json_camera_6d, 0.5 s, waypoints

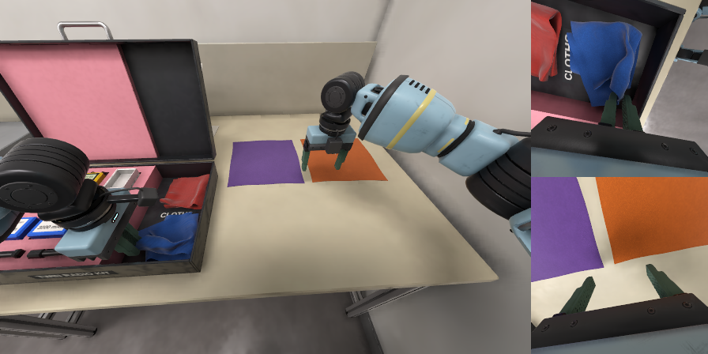R 165 -34 526, 0 70 71, 100 -4 4, 90. L -273 143 367, 0 70 72, 7 71 -70, 12. Base. Head 0 45. Camera 422, 0 -71 -71
{"right": {"position": [0.165, -0.034, 0.526], "rotation": [-0.057, -0.710, 0.702, 0.998, -0.042, 0.039], "gripper": 0.090}, "left": {"position": [-0.273, 0.143, 0.367], "rotation": [0.997, -0.052, 0.053, 0.074, 0.714, -0.696], "gripper": 0.012}, "base": [0.000, 0.000, 0.000], "head": [0.000, 0.787]}

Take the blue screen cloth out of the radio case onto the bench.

{"right": {"position": [0.165, -0.034, 0.526], "rotation": [-0.057, -0.710, 0.702, 0.998, -0.042, 0.039], "gripper": 0.090}, "left": {"position": [-0.227, 0.017, 0.308], "rotation": [0.998, -0.045, 0.046, 0.064, 0.714, -0.697], "gripper": 0.010}, "base": [0.000, 0.000, 0.000], "head": [0.000, 0.787]}
